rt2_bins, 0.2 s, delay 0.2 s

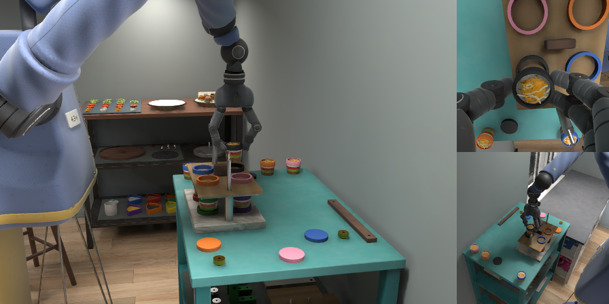R 590 -1 187, 0 0 -100, -100 4 0, 44, tips 0 -35 176, 15 31 178, -15 32 178. Base. Camera 454 -1282 530, 9 96 -27, 100 -9 0

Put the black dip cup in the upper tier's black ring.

0 129 128 123 128 128 128 206 128 128 128 128 128 128 128 128 128 128 128 128
